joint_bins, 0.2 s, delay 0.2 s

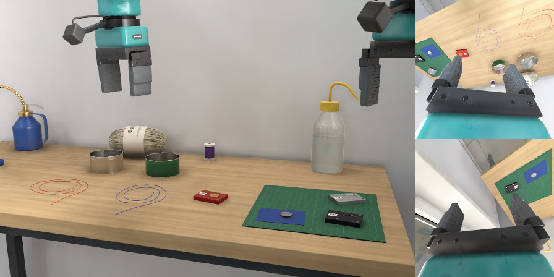R joints -6 38 82 -22 64 17, 698 -276 224, 0 0 -100, 0 100 0, 94. L joints -15 31 102 -25 53 25, 622 186 220, 4 -1 -100, 9 100 0, 83. Camera 134 -427 289, 74 64 -21, 65 -76 -1

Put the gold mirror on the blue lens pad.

128 128 128 128 128 128 255 126 146 113 126 123 121 74
